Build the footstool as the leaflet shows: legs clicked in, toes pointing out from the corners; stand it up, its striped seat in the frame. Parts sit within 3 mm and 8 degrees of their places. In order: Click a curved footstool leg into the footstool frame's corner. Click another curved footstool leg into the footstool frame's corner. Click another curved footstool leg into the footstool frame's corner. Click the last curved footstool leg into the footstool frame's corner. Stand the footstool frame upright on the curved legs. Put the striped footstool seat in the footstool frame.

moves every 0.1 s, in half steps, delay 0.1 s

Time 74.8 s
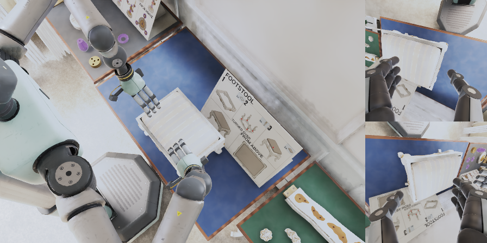C568 R485767320482585550439451562106t500440646i523563647m500563647r477563647e460702219 L440770379521594474432533565104t500558647i523437646m500437647r477437647e381690456

R516498499478496503500 L473486533486514497500t500503499
R510504504 L489494512494508498500
R504502498496498500500
R496500494
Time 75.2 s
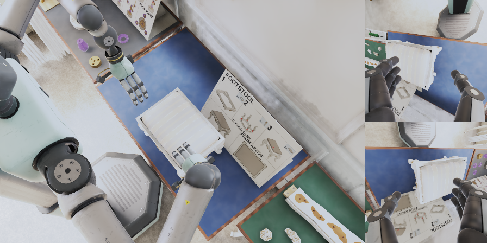C568 R489766317479590537439458567109t500436645i523563647m500563647r477563647e468703224 L433766387519591462439541568109t500564645i523437646m500437647r477437647e366692464

hold
hold
hold
R500498504 L498500504
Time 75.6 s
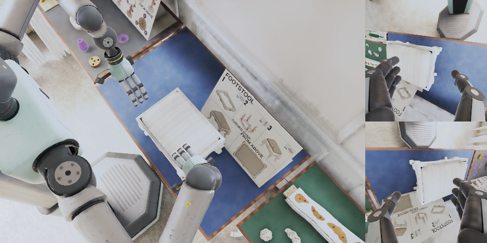C568 R488766316478590537439458567109t500436645i523563647m500563647r477563647e468703225 L433765385519591463439541568109t500564645i523437646m500437647r477437647e366692464

R498500506 L498500506
R496500506 L496500504
hold
hold
